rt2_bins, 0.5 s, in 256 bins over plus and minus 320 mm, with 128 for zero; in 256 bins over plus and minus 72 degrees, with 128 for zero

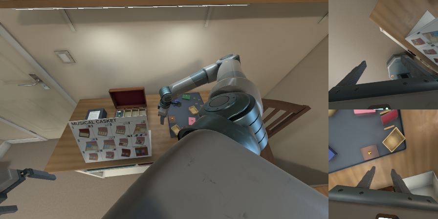R 391 -398 76, 4 5 -100, -35 94 3, 58. L 529 288 190, 0 0 -100, 0 -100 0, 128. Base. Head -50 52. Camera 104 -61 770, 39 -47 -79, -77 -64 0

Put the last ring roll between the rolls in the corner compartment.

0 80 109 127 127 125 167 139 128 128 128 128 128 128 0 128 128 128 128 128
